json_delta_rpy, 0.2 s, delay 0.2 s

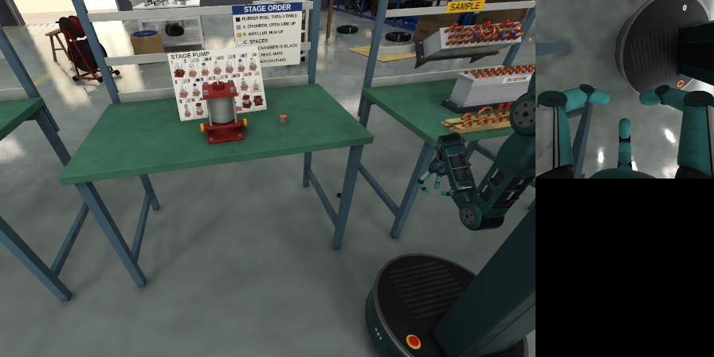R 309 -65 588, -21 4 -98, -69 70 18, 47, tips 0 -32 137, 27 16 136, -27 16 137. Base. Camera -366 762 1328, 77 -14 -62, -20 -98 -3

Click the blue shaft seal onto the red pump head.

{"arm": {"position": {"x": -0.1, "y": 0.0, "z": -18.9}}}
